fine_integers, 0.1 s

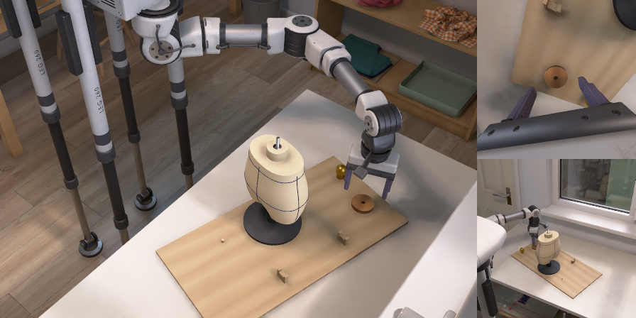R 838 83 72, 0 0 -100, -94 -35 0, 82. Base. Camera 1187 -836 1121, -45 54 -71, 77 64 0
83809,8298,7230,25759,-17920,-10,8244,0,0,0

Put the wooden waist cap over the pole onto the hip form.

83798,8300,5341,25757,-17923,-13,8244,6,-2,-1
